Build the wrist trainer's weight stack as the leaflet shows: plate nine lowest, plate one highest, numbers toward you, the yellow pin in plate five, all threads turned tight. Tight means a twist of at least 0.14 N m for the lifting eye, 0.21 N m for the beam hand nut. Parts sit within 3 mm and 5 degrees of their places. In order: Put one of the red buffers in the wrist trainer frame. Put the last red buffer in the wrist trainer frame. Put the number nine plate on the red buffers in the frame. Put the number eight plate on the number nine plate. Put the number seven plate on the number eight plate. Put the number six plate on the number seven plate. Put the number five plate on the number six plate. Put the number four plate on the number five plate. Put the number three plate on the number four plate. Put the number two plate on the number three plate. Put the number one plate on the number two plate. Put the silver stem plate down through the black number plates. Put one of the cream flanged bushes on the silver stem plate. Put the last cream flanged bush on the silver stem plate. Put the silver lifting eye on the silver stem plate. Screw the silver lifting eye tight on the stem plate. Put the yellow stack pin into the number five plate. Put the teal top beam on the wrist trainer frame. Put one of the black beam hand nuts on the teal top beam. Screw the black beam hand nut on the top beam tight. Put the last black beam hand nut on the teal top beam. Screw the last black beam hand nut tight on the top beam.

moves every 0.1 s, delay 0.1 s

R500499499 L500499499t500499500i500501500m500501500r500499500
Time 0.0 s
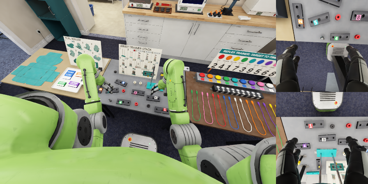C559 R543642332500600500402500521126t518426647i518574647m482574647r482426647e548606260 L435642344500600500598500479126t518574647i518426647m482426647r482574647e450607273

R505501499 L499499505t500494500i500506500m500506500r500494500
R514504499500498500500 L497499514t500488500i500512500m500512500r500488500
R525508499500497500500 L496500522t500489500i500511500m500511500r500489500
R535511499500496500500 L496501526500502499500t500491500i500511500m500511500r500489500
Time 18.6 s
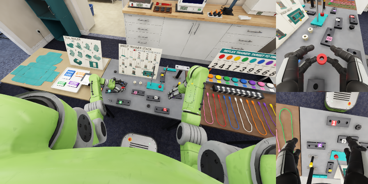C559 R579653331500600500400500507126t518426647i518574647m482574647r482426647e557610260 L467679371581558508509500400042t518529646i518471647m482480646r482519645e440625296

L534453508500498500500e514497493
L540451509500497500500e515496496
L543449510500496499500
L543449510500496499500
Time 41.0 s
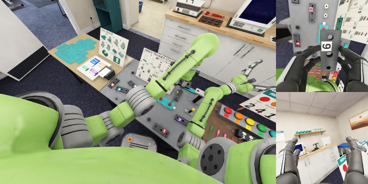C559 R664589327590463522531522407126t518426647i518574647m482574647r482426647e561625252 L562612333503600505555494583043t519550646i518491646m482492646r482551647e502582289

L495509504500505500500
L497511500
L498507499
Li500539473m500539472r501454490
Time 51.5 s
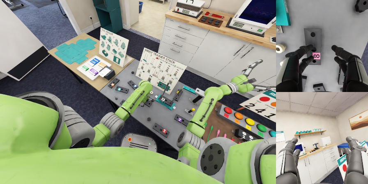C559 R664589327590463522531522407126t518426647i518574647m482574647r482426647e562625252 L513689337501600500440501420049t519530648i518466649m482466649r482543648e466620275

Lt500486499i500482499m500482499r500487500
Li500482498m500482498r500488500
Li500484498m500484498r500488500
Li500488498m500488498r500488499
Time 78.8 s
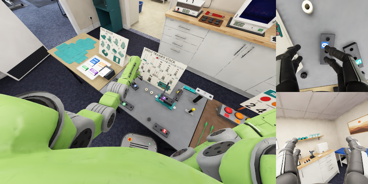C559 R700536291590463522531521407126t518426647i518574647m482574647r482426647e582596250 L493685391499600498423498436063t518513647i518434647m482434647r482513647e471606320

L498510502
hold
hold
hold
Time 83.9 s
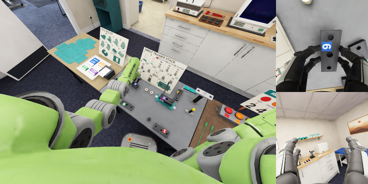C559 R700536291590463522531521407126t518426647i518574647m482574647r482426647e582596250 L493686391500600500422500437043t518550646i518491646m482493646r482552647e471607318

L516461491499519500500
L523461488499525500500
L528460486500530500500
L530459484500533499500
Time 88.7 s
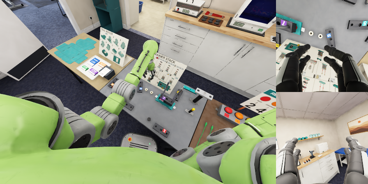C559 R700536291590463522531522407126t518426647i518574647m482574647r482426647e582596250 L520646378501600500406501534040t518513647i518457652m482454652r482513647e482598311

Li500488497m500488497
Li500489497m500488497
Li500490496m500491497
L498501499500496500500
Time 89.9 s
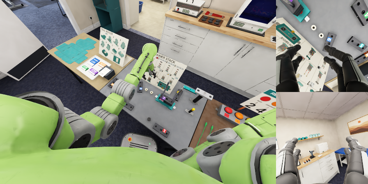C559 R700536291590463522531522407126t518426647i518574647m482574647r482426647e582596250 L519653379500600500404500471063t518513647i518434647m482434647r482513647e482597311

L497511501500466500500
L497510501501466500500
L497510501501467499500
L496511501500467499500e499502502
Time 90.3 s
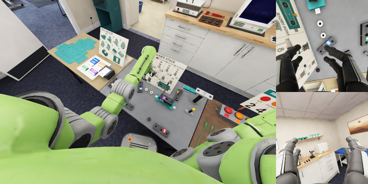C559 R700536291590463522531522407126t518426647i518574647m482574647r482426647e582596250 L518657379500600500425500434063t518513647i518434647m482434647r482513647e482597311

L496511501500466500500e500501503
L496511501500466500500e500501503
L497510501500466500500e500500502
L496511501500466500500
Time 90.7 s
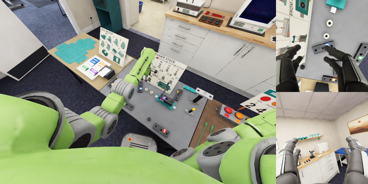C559 R700535291590463522531522407126t518426647i518574647m482574647r482426647e582596250 L517662380500600500464500407063t518513647i518434647m482434647r482513647e481597312

L497510501501467500500
L497511501501467500500
L496511501500466500500
L496511501500466500500
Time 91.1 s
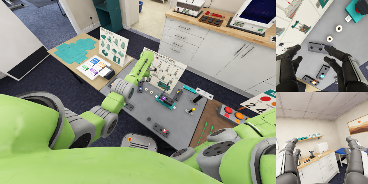C559 R700535291590463522531522407126t518426647i518574647m482574647r482426647e582596250 L516666381499600500512500401063t518513647i518434647m482434647r482513647e481597312

L496511501500466500500
L497512501501467500500
L497512501501467500500
L496512501501466500500
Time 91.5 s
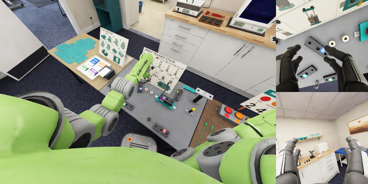C559 R700535291590463522531522407126t518426647i518574647m482574647r482426647e582596250 L515672382499600500557500418063t518513647i518434647m482434647r482513647e481596314

L496513501501466500500
L496514501501466500500
L497515501500467500500
L497517501500471500500
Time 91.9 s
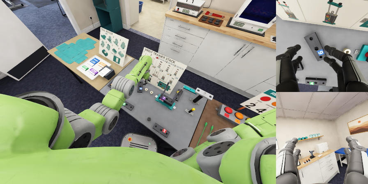C559 R700535291590463522531522407126t518426647i518574647m482574647r482426647e582596250 L514677383499600500589501454063t518513647i518434647m482434647r482513647e481596316

L497519500501476500500
L498519499501484500500
L498517499501492500500
L499511500501497499500
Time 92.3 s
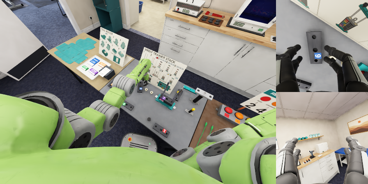C559 R700535291590463522531522407126t518426647i518574647m482574647r482426647e582596250 L513686383499600499599501488063t518513647i518434647m482434647r482513647e482597318

hold
hold
hold
Re501499501 L499505498e501506501
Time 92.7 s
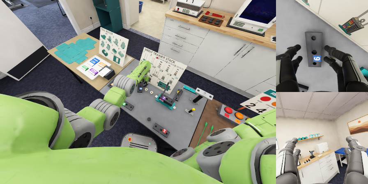C559 R700535291590463522531522407126t518426647i518574647m482574647r482426647e582596250 L513688384499600500599501490063t518513647i518434647m482434647r482513647e482597318

L499511498
L499514497
L499510499
L499508498
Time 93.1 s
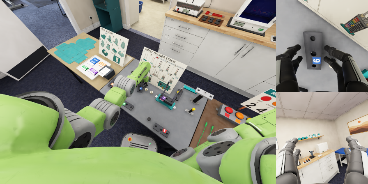C559 R700535291590463522531521407126t518426647i518574647m482574647r482426647e582595250 L513691383499600500599501490063t518513647i518434647m482434647r482513647e483599319

L499505498
L499502499
hold
Lr500501500
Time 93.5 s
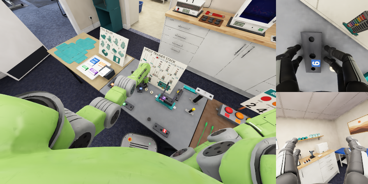C559 R700535291590463522531522407126t518426647i518574647m482574647r482426647e582595250 L513694383499600500599501490063t518513647i518434647m482434647r482512647e483600319

hold
Lt500497500i500503500m500503500r500497500
Lt500495500i500505500m500505500r500495500
Lt500495500i500505500m500505500
Lt500495500i500505500m500505500r500495500
Lt500496500i500505500m500505500r500495500
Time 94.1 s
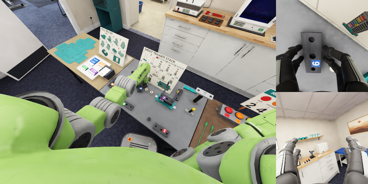C559 R700535291590463522531522407126t518426647i518574647m482574647r482426647e582595250 L513694383499600500599501490054t518508647i518439647m482439647r482509647e483600320

Li500505500m500505500
Lt500499500i500501500m500501500
Lt500489494i500518501m500518501r500485492
Lt500479487i500538498m500537498r500471481
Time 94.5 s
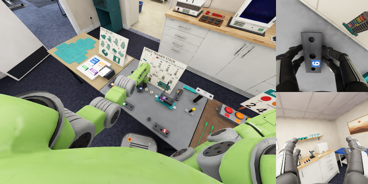C559 R700535291590463522531522407126t518426647i518574647m482574647r482426647e582595250 L513694383500600500599500490047t518505647i518442646m482442647r482505647e483600320

Lt500472481i500552492m500552492r500462470
Lr500463471
L499499498500500500500t500474482r500464472
Lm500550492
Li500550492
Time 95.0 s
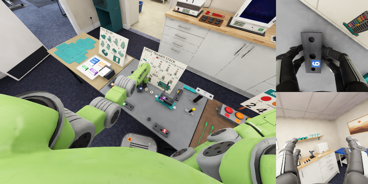C559 R700535291590463522531522407126t518426647i518574647m482574647r482426647e581595250 L513694383499600500599501490043t518503645i518444647m482444647r482503645e483600319

hold
L499498499
L499491499e498504497
L499482499e496507493
L499470500e495507490
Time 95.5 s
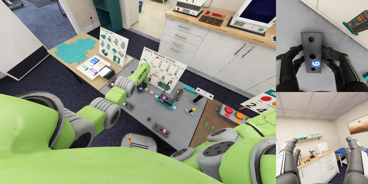C559 R700535291590463522531521407126t518426647i518574647m482574647r482426647e581595250 L513693383499600500599501490043t518503645i518444647m482444647r482503645e483601319

L500459499500501500500
L504456496500505500500
L509455494500511500500
L515454490500519500500t500475483r500464473
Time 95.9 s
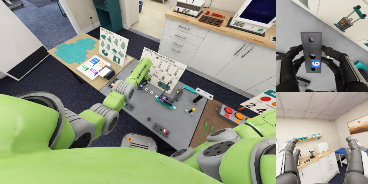C559 R700535291590463522531522407126t518426647i518574647m482574647r482426647e582596250 L515679382500600500599500485043t518503645i518444647m482444647r482503645e481602314

L521450488500525500500
L526447485500530500500
L528444484500533500500e514483495
L529444483500534500500e515482496
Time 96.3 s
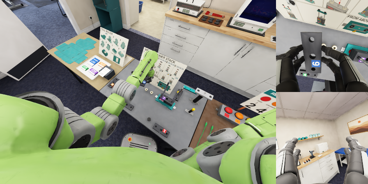C559 R700535291590463522531521407126t518426647i518574647m482574647r482426647e581596250 L525657376500600501584500446043t518503645i518444647m482444647r482503645e484596309

L529446483500534500500
L530446483500535500500
L530447482500535500500
L530448481501535500500
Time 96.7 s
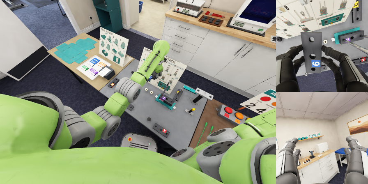C559 R700536291590463522531522407126t518426647i518574647m482574647r482426647e581596250 L535640370501600501554500416043t518503645i518444647m482444647r482503645e489590307

L530449480501535500500
L529452478501535501500
L529456475501534501500
L529465471502534501500
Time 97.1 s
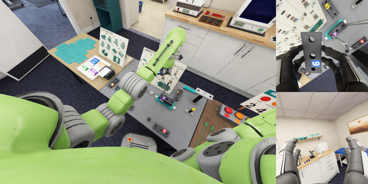C559 R700536291590463522531522407126t518426647i518574647m482574647r482426647e581596250 L548621362501600502508502400043t518503645i518444647m482444647r482503645e495579305

L528473466502534501500t500475484i500549492m500549492r500465474
L523481460501532501500
L517485458501528501500e508501480
L510490460500523500500
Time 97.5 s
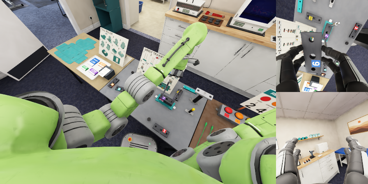C559 R700536291591463522531522407126t518426647i518574647m482574647r482426647e581596250 L558612347501600503462503408043t518503645i518444647m482444647r482504645e501573299

L506494465500519500500
L502500474500513500500
L500507482500508500500
L499511491
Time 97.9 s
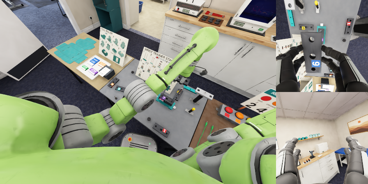C559 R700535291590463522531522407126t518426647i518574647m482574647r482426647e581595250 L561611335502600503441503420043t518503645i518444647m482444647r482504645e501575292

L499511496500501500500
L498507499
hold
hold
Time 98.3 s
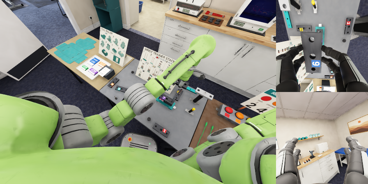C559 R700535291590463522531521407126t518426647i518574647m482574647r482426647e581595250 L561615334501600502439503421043t518503645i518444647m482444647r482504645e500579290

hold
Lt500476485r500465475
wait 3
L498501498501500499500
L497505498502500498500
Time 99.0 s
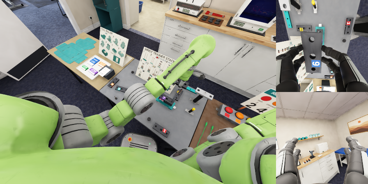C559 R700535291590463522531521407126t518426647i518574647m482574647r482426647e581595250 L561615334501600502439503421043t518503645i518444647m482444647r482504646e500579290

L497511499
L497514499
L498515499e499509500
L499514499e499505499
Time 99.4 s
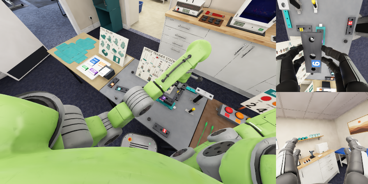C559 R700535291590463522531522407126t518426647i518574647m482574647r482426647e581595250 L561621334503600503439504421043t518503645i518444647m482444647r482504646e499585289

L499512499
L498515498
L498521499
L498529499
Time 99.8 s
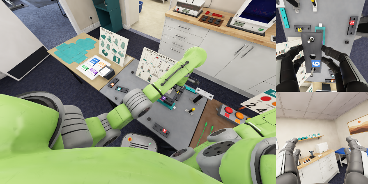C559 R700535291590463522531521407126t518426647i518574647m482574647r482426647e581596250 L561628334503600503439504421043t518503645i518444647m482444647r482504646e498587289

L498540499
L498547499i500548492m500548492
L498551499
L498551499
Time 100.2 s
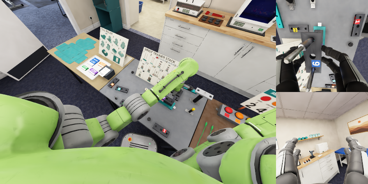C559 R700535291590463522531521407126t518426647i518574647m482574647r482426647e581596250 L561644334502600503439504421043t518503645i518444647m482444647r482504646e497597288

L498549499
L498545499
L498536499
Re501499501 L498527499t500477486r500466476e500515500
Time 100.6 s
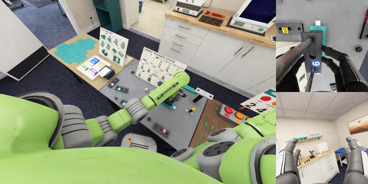C559 R700535291590463522531522407126t518426647i518574647m482574647r482426647e581596250 L561665334502600503439504421043t518504645i518444647m482444647r482504646e496607287

L498518499
L498513499
L498508499
L498506499
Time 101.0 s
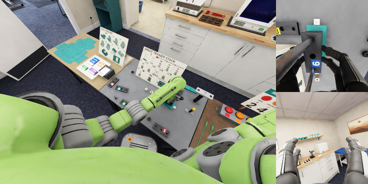C559 R700534291590463522531521407126t518426647i518574647m482574647r482426647e581594250 L561674334503600503439504421043t518504646i518444647m482444647r482504646e495611287

hold
hold
hold
Lt500494496i500517501m500517501r500485492
Lt500511500i500492500m500492500r500510502
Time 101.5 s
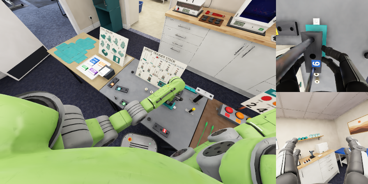C559 R700534291590463522531522407126t518426647i518574647m482574647r482426647e581594250 L561676334503600503439504421043t518504646i518444647m482444647r482504646e495611287

Lt500513499i500491499m500491499r500510501
L498498499t500514500i500490499m500490499r500510501
L498502498t500503501i500492499m500492499
L499502499t500497501i500497500m500497500r500501500
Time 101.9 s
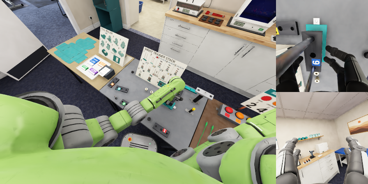C559 R700534291590463522531522407126t518426647i518574647m482574647r482426647e581594250 L561676334503600504439505421067t518518645i518435646m482435646r482514647e496611287

Lt500495501
Li500501501m500501501r500498500
L499499499499501500500
Li500501500m500501500
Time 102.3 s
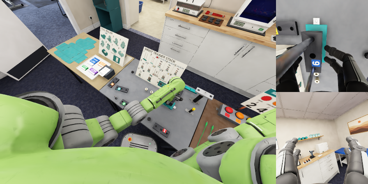C559 R700534291590463522531522407126t518426647i518574647m482574647r482426647e581594250 L561676334503600503439504421064t518513646i518433647m482433647r482513647e496611287

L498499499500500500500i500501500
hold
hold
hold
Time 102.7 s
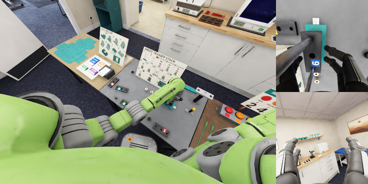C559 R700534291590463522531522407126t518426647i518574647m482574647r482426647e581594250 L561676334503600503439504421063t518513646i518434647m482434646r482513647e496611287

hold
hold
L500499500
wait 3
L499491499
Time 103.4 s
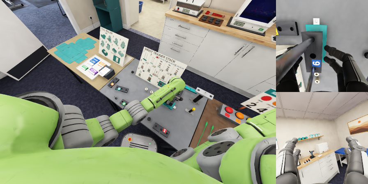C559 R700534291590463522531522407126t518426647i518574647m482574647r482426647e581594250 L561676334503600503439504421063t518513646i518434647m482434646r482513647e496611287

L498482498
L495480494
L491484489
L485486481
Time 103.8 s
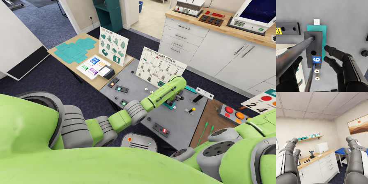C559 R700534291590463522531522407126t518426647i518574647m482574647r482426647e581594250 L560671333503600504439505421063t518513646i518434647m482434646r482513647e495610286

L479487474
L475490473
L472493477
L468497486500499501500
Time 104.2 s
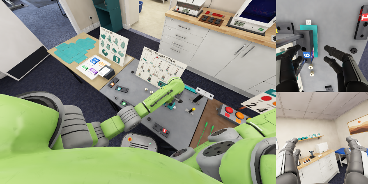C559 R700534291590463522531522407126t518426647i518574647m482574647r482426647e581594250 L553666324503600504439505421063t518513646i518434647m482434646r482513647e487612279

L462502495500498501500
Re501499500 L454505507500497501500e473511492
L447507517499496501500
L444507525499494501500
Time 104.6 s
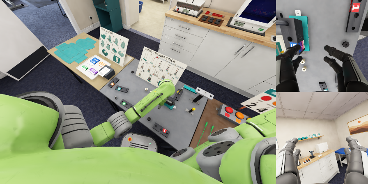C559 R700534291590463522531522407126t518426647i518574647m482574647r482426647e581594251 L538666322503600505441506420063t518513646i518434647m482434646r482513647e475615274

L442508530499494501500
L442508532499494501500
L442509532499494501500
L443508532500494501500
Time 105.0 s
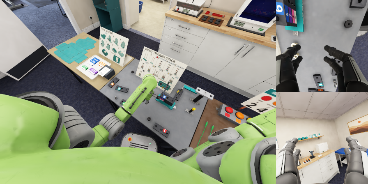C559 R700534291590463522531521407126t518426647i518574647m482574647r482426647e582594251 L516669334503600503447504415063t518513646i518434647m482434646r482513647e466618273

L443508532500494501500
Re500499500 L444508533500494501500e492507513
L443510533500494502500
L443511534500494502500
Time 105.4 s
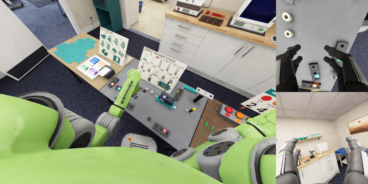C559 R700534291590463522531521407126t518426647i518574647m482574647r482426647e581594251 L490673350502600502456502410063t518513646i518434647m482434646r482513647e460621278

L444512533500494501500
L447511531500495501500
L451512528500495501500
L461515522501496501500
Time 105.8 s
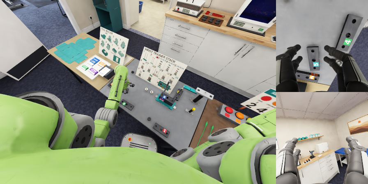C559 R700534291590463522531521407126t518426647i518574647m482574647r482426647e582594250 L468678363501600500463500407063t518513646i518434647m482434646r482513647e456621288

L471517516501497501500
L482518509
L490516505
L497510501
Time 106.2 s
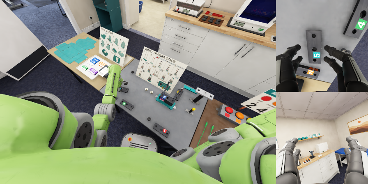C559 R700534291590463522531521407126t518426647i518574647m482574647r482426647e582594250 L458684369500600500466500406063t518513646i518434647m482434646r482513647e455622292

hold
hold
hold
L500507500
